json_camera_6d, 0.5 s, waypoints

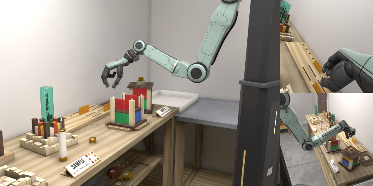R -159 -46 1633, -19 96 20, -98 -18 -5, 15, tips 19 39 148, 30 73 150, 9 74 149, -13 49 79. Base. Camera 467, 1 -98 -21
{"arm": {"position": [-0.159, -0.046, 1.633], "rotation": [0.015, 0.206, -0.978, -0.982, -0.181, -0.053], "gripper": 0.015, "thumb": [0.019, 0.039, 0.148], "index": [0.030, 0.073, 0.150], "middle": [0.009, 0.074, 0.149], "ring": [-0.013, 0.049, 0.079]}, "base": [0.000, 0.000, 0.000]}

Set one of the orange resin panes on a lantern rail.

{"arm": {"position": [-0.180, 0.005, 1.696], "rotation": [-0.350, 0.197, -0.916, -0.920, -0.258, 0.296], "gripper": 0.016, "thumb": [0.019, 0.039, 0.148], "index": [0.030, 0.074, 0.150], "middle": [0.009, 0.074, 0.149], "ring": [-0.013, 0.049, 0.079]}, "base": [0.000, 0.000, 0.000]}
